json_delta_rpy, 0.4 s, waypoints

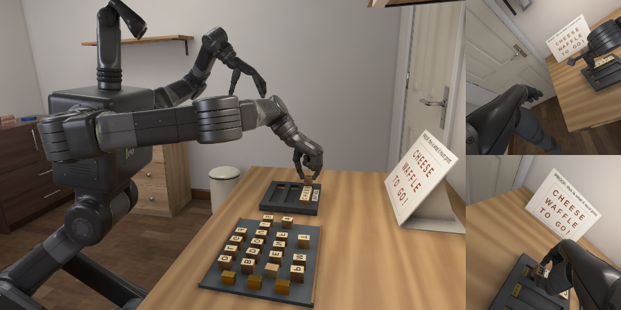R 591 80 65, 0 0 -100, 98 -18 0, 10, tips 16 29 124, 15 63 125, 7 45 63, -10 43 56, -22 42 51. L 390 320 282, 0 0 -100, -100 0 0, 96, tips 15 12 123, 21 -106 124, 4 -106 125, -13 -107 122, -28 -104 102. Base. Camera 508 -850 406, -14 95 -28, 99 14 -5

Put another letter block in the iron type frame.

{"right": {"position": {"x": 0.8, "y": 1.0, "z": -9.2}, "rotation": {"roll": 0.1, "pitch": 0.0, "yaw": 0.1}, "grip": 0.00, "thumb": {"thumb_x": 0.0, "thumb_y": 8.1, "thumb_z": -2.0}, "index": {"index_x": 0.9, "index_y": -7.7, "index_z": -1.7}, "middle": {"middle_x": 0.0, "middle_y": 0.1, "middle_z": 0.0}, "ring": {"ring_x": -0.2, "ring_y": 0.3, "ring_z": -0.2}, "little": {"little_x": 0.4, "little_y": 0.0, "little_z": 0.0}}, "left": {"position": {"x": 0.1, "y": 0.2, "z": -0.2}, "rotation": {"roll": 0.1, "pitch": 0.0, "yaw": 0.0}}, "base": {"forward": 0.1, "left": 0.0, "turn_left": 0.0}}
